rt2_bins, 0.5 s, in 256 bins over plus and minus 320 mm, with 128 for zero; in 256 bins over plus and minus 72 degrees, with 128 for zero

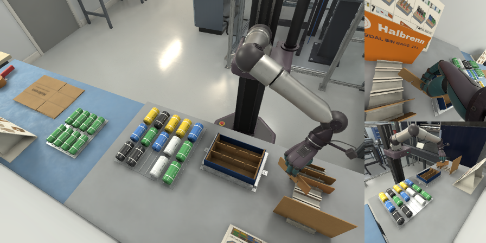R 595 265 127, 5 3 -100, 77 -63 2, 0, tips 15 40 124, 22 53 124, 7 52 125, -10 43 56, -20 38 54. Base. Camera 1073 86 955, -55 -31 -78, -37 92 -11

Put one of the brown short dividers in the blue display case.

0 115 76 133 124 128 60 255 128 128 128 128 128 128 128 128 128 128 128 128 128 128 128 128 128 128
